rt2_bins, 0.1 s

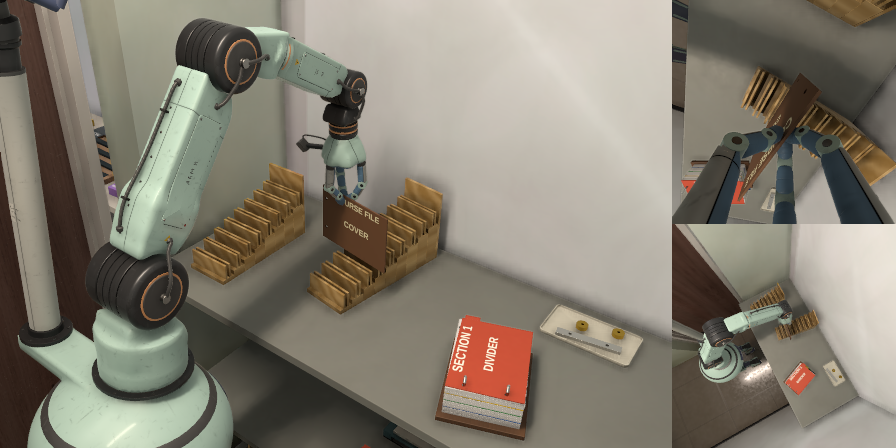R 518 -4 225, 2 -1 -100, 99 -15 2, 0, tips 0 -8 146, 5 5 145, -6 5 145. Base. Camera -505 -769 949, 67 52 -53, 61 -79 0

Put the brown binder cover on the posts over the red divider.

0 125 122 137 120 135 137 183 128 128 128 128 128 128 128 128 128 128 128 128
